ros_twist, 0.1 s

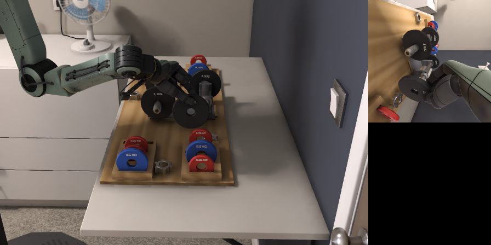R 514 -352 155, 64 -41 -65, 54 84 0, 8, tips 21 42 149, 32 69 151, 8 69 149, -14 51 68. Base. Camera -144 -1385 738, 46 75 -48, 85 -52 1

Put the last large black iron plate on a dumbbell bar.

twist: {linear: {x: 0.142, y: -0.020, z: -0.060}, angular: {x: 0.00, y: 0.00, z: 0.00}}
gripper: {position: 0.000}
thumb: {thumb_x: 0.000, thumb_y: 0.000, thumb_z: 0.000}
index: {index_x: 0.000, index_y: 0.000, index_z: 0.000}
middle: {middle_x: 0.000, middle_y: 0.000, middle_z: 0.000}
ring: {ring_x: 0.000, ring_y: 0.000, ring_z: 0.000}
cmd_vel: {linear: {x: 0.000, y: 0.000}, angular: {z: 0.00}}
